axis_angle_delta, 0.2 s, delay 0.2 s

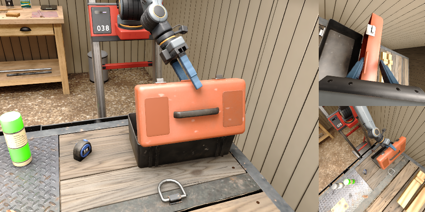R 715 47 313, 58 38 -72, 79 -2 62, 58. Camera 1423 -349 713, -80 31 -52, 32 94 7

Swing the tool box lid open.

position: 8.7 -0.4 -0.9; rotation: -0.02 0.99 -0.12 2.4
